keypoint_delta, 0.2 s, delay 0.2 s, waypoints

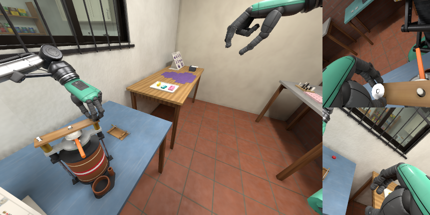R 235 22 384, -28 94 20, -75 -35 56, 30, tips 15 24 124, 24 69 126, 6 69 125, -10 40 66, -22 39 59. L -257 272 325, 0 100 0, -95 0 31, 25, tips 14 -26 124, 24 -65 125, 6 -68 126, -10 -43 56, -22 -42 51. Base. Head -19 27. Camera 570, 2 56 83, 100 -4 0

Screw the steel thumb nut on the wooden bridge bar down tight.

R500499500504501496497499501t500500500i500501500m500500500r500499498l500500500 L500499502488500461512500539t500507500i499490500m500494499r500504506l501502506 B500500500 E502501
